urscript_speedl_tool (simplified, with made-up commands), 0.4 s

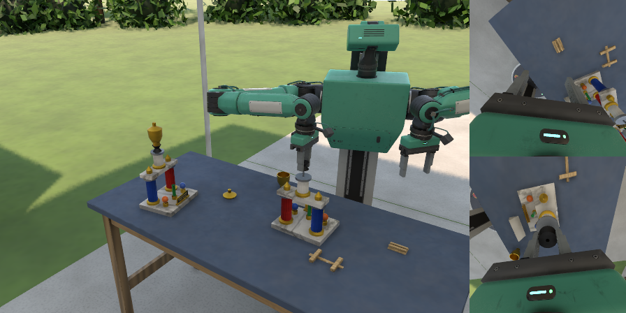R 217 601 1230, 0 100 0, -62 0 -79, 33. L 564 597 1159, 0 100 0, -97 0 -24, 78. Base. Camera 869, -1 42 91, 100 3 0

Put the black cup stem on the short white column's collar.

right: speedl(in_tool([-0.001, -0.002, 0.021, 0.00, 0.00, 0.00]), a=5)
right: rq_move(201)
left: speedl(in_tool([0.000, 0.000, 0.000, 0.00, 0.00, 0.00]), a=5)
left: rq_move(75)
set_base([0.000, 0.000, 0.000])
